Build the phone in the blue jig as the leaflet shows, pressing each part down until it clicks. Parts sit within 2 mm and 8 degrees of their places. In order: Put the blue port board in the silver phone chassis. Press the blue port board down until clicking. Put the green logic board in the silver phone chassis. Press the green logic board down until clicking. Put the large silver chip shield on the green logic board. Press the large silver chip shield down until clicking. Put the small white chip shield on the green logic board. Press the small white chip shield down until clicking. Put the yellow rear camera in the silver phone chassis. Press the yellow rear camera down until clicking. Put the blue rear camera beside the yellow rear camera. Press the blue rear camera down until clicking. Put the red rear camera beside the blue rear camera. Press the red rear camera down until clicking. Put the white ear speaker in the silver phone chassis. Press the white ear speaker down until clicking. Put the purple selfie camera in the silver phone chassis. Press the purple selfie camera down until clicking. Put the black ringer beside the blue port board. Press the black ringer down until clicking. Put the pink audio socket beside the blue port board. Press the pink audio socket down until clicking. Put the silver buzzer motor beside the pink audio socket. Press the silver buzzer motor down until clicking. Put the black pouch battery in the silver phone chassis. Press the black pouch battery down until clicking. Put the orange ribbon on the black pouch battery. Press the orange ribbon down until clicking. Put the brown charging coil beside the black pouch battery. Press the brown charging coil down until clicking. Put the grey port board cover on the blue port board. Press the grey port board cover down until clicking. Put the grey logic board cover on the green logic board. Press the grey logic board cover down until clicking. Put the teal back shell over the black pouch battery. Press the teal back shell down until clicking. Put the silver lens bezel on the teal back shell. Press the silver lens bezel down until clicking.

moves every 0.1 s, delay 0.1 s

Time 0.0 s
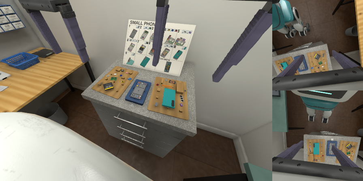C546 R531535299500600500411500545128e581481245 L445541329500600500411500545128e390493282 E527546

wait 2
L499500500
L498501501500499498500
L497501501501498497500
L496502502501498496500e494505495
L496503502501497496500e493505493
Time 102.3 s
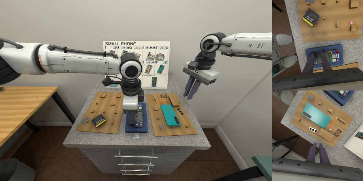C540 R570591343500600500456500590015e609513280 L498599314500600500501500600027e426520296 E500540

L500510500
L500503501
L500499501
L500496501
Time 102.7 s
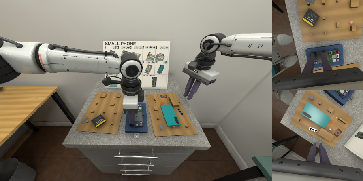C540 R570591343500600500456500590015e609513279 L498599313500600499501501600027e426519296 E500540

L500496500
hold
hold
hold
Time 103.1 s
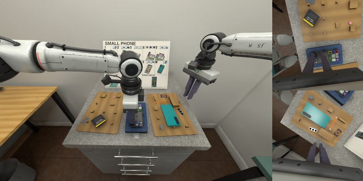C540 R570591343500600500456500590015e609513279 L498598313500600500501500600026e426519295 E500540

L492493512500502500489
L483486526500505500500
L476489537500508500500
L471496543500510500500e489505498
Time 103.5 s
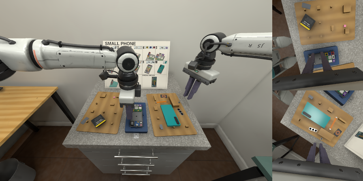C540 R570591343500600500456500590015e609513279 L494595319500600500505500600026e423519295 E500540

L468499547500512500500e492506499
L468500548500512500500e497507501
L470502545500511500500
L473503541501510500500
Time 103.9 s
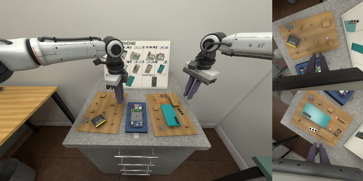C540 R570591343500600500456500590015e609512279 L480593339501600499522501598015e420521294 E500540

L480505531501507500500
L487506520501504501500
L494504511
L498501503501501501500
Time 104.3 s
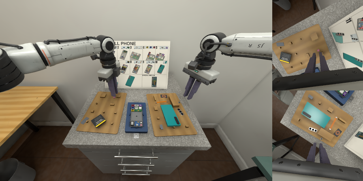C540 R570591343500600500456500590015e609513279 L471595353501600499532501595015e422526296 E500540

L500500500
hold
L500501501500499500500
L496505502500494499500
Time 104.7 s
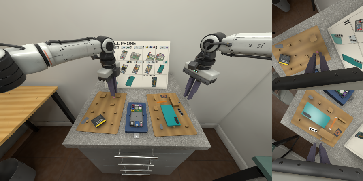C540 R570591343500600500456500590015e609513279 L470596354500600500533500594015e423526296 E500540

L492510502501490499500
L494513502501493500500
L498513501
L500510500
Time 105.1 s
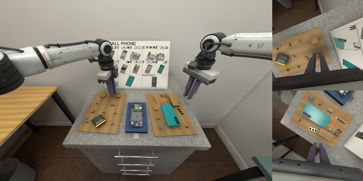C540 R570591343500600500456500590015e609513279 L468599355501600501523499597015e421528296 E500540

L500507500
hold
L500501500
hold
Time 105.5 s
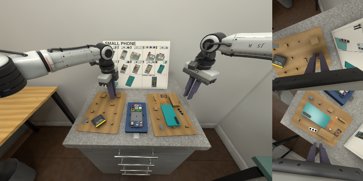C540 R570591343500600500456500590015e609513279 L468603355500600501523499597015e421529296 E500540

hold
L500500500500499500493
hold
hold
hold
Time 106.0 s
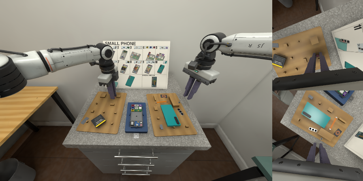C540 R570591343500600500456500590015e609513279 L468603355500600501523499597013e421529296 E500540

hold
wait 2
L500498500
L501490499e501492499
L502478498e501486498
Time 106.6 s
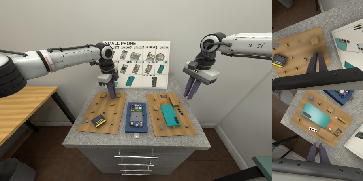C540 R570591343500600500456500590015e609512279 L468602355500600500522499597009e421529296 E500540

L510475488500498500500e499484497
L523481470500496500500
L532489459500495500500
L537495455499494500500
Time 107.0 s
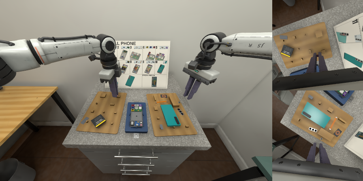C540 R570591343500600500456500590015e609512279 L475593346500600501519499598009e420523295 E500540

L538499453499494500500e509490500
L539501452499494500500e513490501
L538500453499493500500e516492502
L538500453499493500500e520492502
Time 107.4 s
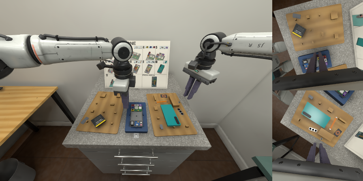C540 R570591343500600500456500590015e609513279 L492592325500600501509499600009e423518294 E500540

L534503458499495500500e521494502
L527507466499496499500e519499503
L517510478499497499500e513502503
L508511491
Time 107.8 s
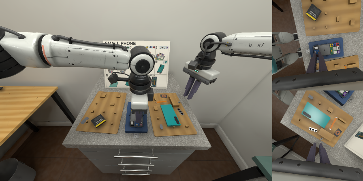C540 R570591343500600500456500590015e609513279 L505594308500600500502500600009e432516295 E500540

L502508498
hold
hold
hold
L500502501
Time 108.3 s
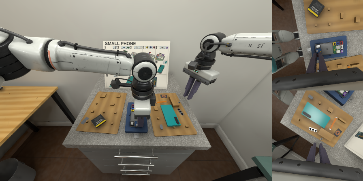C540 R570591343500600500456500590015e609513279 L507597307500600500501500600009e433517296 E500540

L500504502
L500504502
L500504500
L500503500
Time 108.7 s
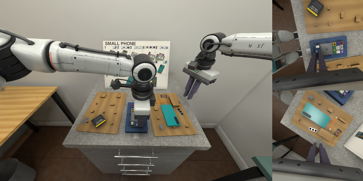C540 R570591343500600500456500590015e609513279 L507598307500600500501500600009e433518296 E500540

L500502501
hold
hold
L500501500500501500505
hold
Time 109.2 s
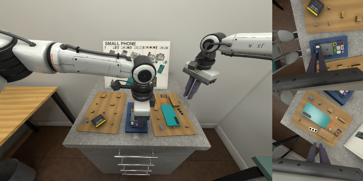C540 R570591343500600500456500590015e609513279 L507599307500600500501500600009e433518296 E500540

hold
hold
hold
L500500500
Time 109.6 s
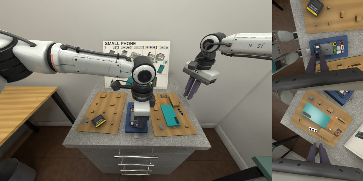C540 R570591343500600500456500590015e609513279 L507599307500600500502500600014e433519296 E500540

L500499500
L500496500501500501500
L501495503
L503498508
L503501509
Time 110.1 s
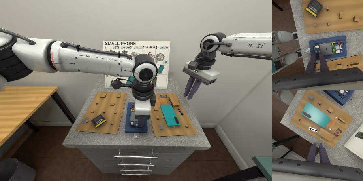C540 R570591343500600500456500590015e609513279 L507598308499600501502499600014e434518296 E500540

L502503505
L501505501
L500509500
L500513500
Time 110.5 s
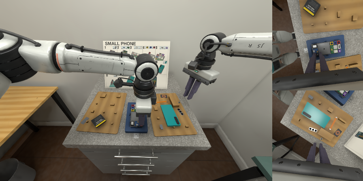C540 R570591343500600500456500590015e609513279 L508599310499600501502499600014e435519297 E500540

L500517500
L500519500
hold
L500514500
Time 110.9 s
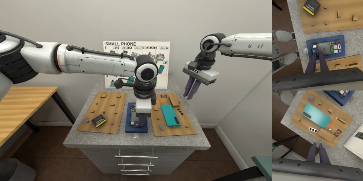C540 R570591343500600500456500590015e609513280 L508599311500600501502499600014e436520298 E500540

L500506500e500498499
L500501500
L500497500
L500496501
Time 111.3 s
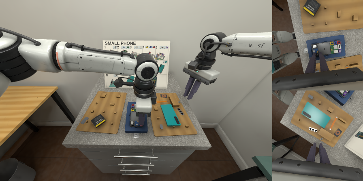C540 R570591343500600500456500590015e609512279 L508598310499600500502500600014e436518297 E500540

L500497501
hold
hold
hold
R500502501 L485494501500497500500
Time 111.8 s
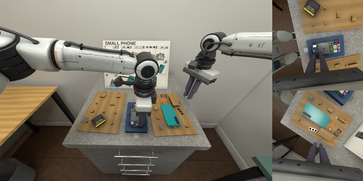C540 R570591343500600500456500590015e609512279 L508597310499600501502499600014e435518296 E500540

R499503503 L469488502500493500500
R497503503 L456489503500488499500
R497504503 L449493503500484499500e452494485
R498504504 L445496503499482500500e453496482
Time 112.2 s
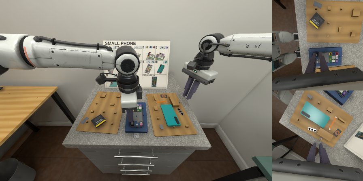C540 R570592344500600500456500590015e608513280 L493593311500600501488499599014e423516294 E500540

R499504504 L444498504499481501500e453499479
R498504504 L444499504500480501500e457501477
R498504503500499500500 L445499504500480500500e458501473
R499503502 L445498504500480500500
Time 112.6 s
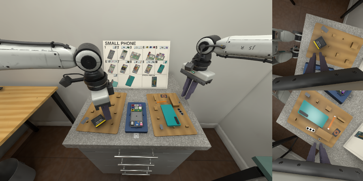C540 R569594345500600500456500590015e607514281 L468592313500600501459499591014e402515284 E500540

R499503502 L445498503499481501500
R499502502 L447498503499484501500
R499502502 L452498503500486501500
R499502502 L463498502500490501500
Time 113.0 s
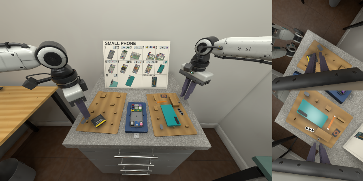C540 R569595346500600500455500589015e606515282 L444591314501600500436500577014e385518271 E500540

R500502502 L476498502500494501500
L489499502500497501500
R500501500 L497500501
L500500500
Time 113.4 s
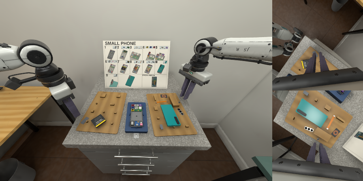C540 R568596347500600500455500589015e605515283 L435591315500600500429500571014e379521264 E500540

hold
R499501499
R494506496500503500500
R490512494500505500500
R493513496
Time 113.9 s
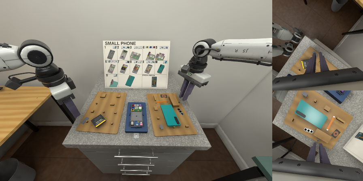C540 R566597346500600500458500591015e605515283 L435591315500600500430500571014e379521264 E500540

R498512498
R500510500
R500507500
R500504500
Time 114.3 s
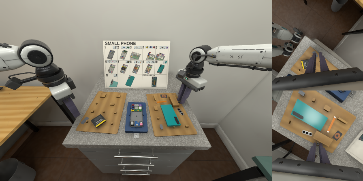C540 R565602345500600500459500591015e605517284 L435591315500600500430500571014e379521264 E500540

hold
hold
hold
R500500500500500500494
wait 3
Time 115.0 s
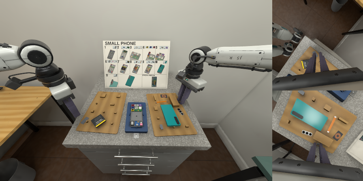C540 R565603345500600500459500591015e605518284 L435591315500600500430500571014e379521264 E500540

hold
hold
R500499500
R500498500
R499490499500499500500
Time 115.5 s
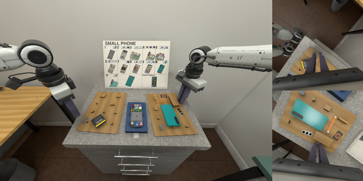C540 R565603345500600500459500591010e605517284 L435591315500600500430500571014e379521264 E500540

R497477498500497500500
R484473491500490500500
R464481480500481500500e492486500
R450491472500474500500e487488504
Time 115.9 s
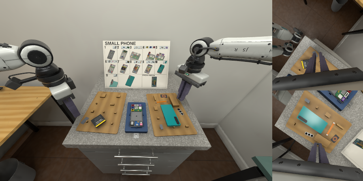C540 R560594342500600500449500586010e605514283 L435591315500600500430500571014e379521264 E500540

R445497469499470500500e483492507
R445499468499468500500e480494509
R445500468500467500500e476495511
R446500468500467501500e473497512
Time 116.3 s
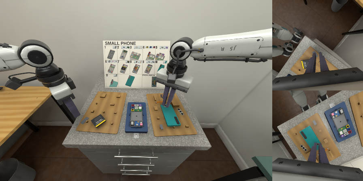C540 R536592328501600500415500553010e597510285 L435591315500600500430500571014e379521264 E500540

R446501468499469501500e469498512
R450503471499473501500 Le500497499
R458506476499478500500
R472509484500486500500
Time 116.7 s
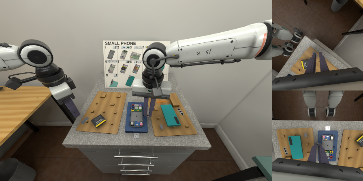C540 R513593314500600500401500511010e584508291 L435591315500600500430500571014e380520264 E500540

R488511493500494501500
R497508499
hold
hold
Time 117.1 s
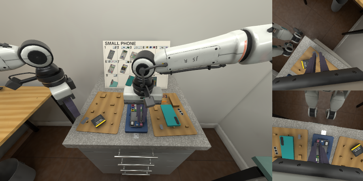C540 R508597311500600500400500502010e578510293 L435591315500600500430500571014e380520264 E500540

hold
R501502501
R501504501500499500500
R500504501
R500503500
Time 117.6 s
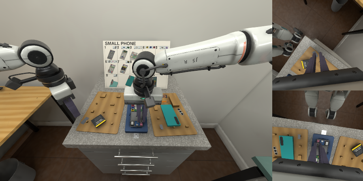C540 R508598312500600500400500501010e578511293 L435591315500600500430500571014e380520264 E500540

R500503500
R500503500
R500502500
hold
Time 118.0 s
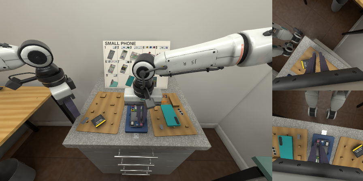C540 R508599312500600500400500501010e578512294 L435591315500600500430500571014e380520264 E500540

hold
R500500500500500500505
hold
hold
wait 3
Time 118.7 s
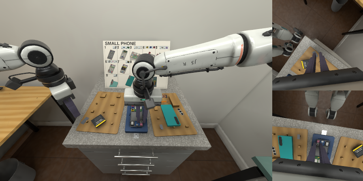C540 R508599312500600500400500501015e578512294 L435591315500600500430500571014e380520264 E500540

R500499500
R500495500
R497494500
R492498500
R491501500
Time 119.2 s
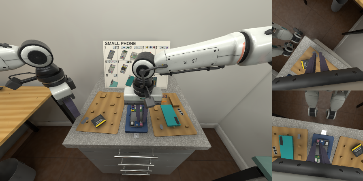C540 R507598312500600500400500501015e578511293 L435591315500600500430500571014e380520264 E500540

R494502500
R498505500501500500500
R500509500
R500512499
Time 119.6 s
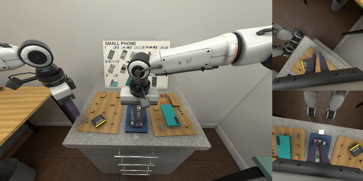C540 R505599312500600500400500501015e575512294 L435591315500600500430500571014e380520264 E500540

R501516500
R501518500
R501518500499500500500
R501513500
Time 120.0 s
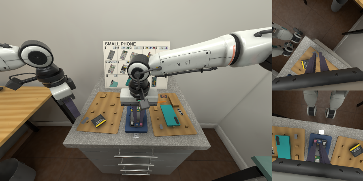C540 R505600313500600501400500501015e575512295 L435591315500600501430499571014e380520265 E500540

R501506500
R500500500
R500496500
R500495500
